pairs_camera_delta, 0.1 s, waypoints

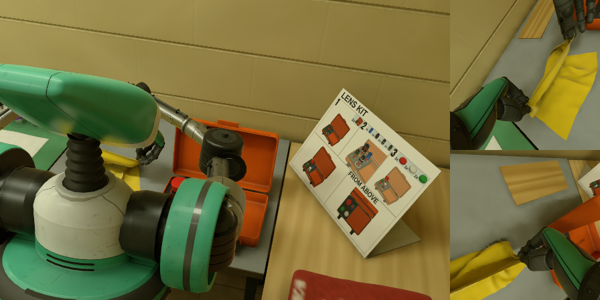R -254 20 1383, -47 80 37, 79 20 58, 0, tips 14 44 124, 22 49 125, 6 50 126, -13 47 121, -28 49 110. L -454 -15 1427, -13 87 47, -66 28 -70, 0, tips 14 -42 124, 21 -50 125, 5 -48 125, -13 -47 122, -27 -49 109. Base. Camera 950, 5 -79 -60

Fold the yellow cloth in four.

R: position x=-2 y=+50 z=+0 rotation rx=+0.4 ry=+0.0 rz=-0.7 thumb thumb_x=+6 thumb_y=+37 thumb_z=-22 index index_x=-4 index_y=-23 index_z=-12 middle middle_x=-1 middle_y=-13 middle_z=-8 ring ring_x=+0 ring_y=+0 ring_z=+0 little little_x=+0 little_y=+0 little_z=+0 | L: position x=-12 y=+43 z=+8 rotation rx=+0.1 ry=-0.5 rz=-0.2 thumb thumb_x=+7 thumb_y=-39 thumb_z=-23 index index_x=-3 index_y=+24 index_z=-13 middle middle_x=+0 middle_y=+11 middle_z=-6 ring ring_x=+0 ring_y=+0 ring_z=+0 little little_x=+0 little_y=-1 little_z=+0 | base forward=-1 left=+0 turn_left=-0.1
